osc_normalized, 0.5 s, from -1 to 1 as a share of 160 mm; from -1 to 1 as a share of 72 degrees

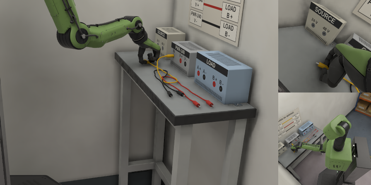R 581 -212 -2, 7 9 -99, 96 -29 4, 1, tips 18 34 106, 20 56 108, 7 44 70, -10 40 62. Base. Camera -629 -1200 460, 71 61 -36, 66 -75 4

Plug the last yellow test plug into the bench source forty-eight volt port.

[0.047, 0.144, 0.182, 0.189, 0.036, -0.227, 0.99, 0.000, 0.000, 0.000, 0.000, 0.000, 0.000, 0.000, 0.000, -0.022, 0.000, 0.006, -0.020, 0.000, 0.000, 0.000]
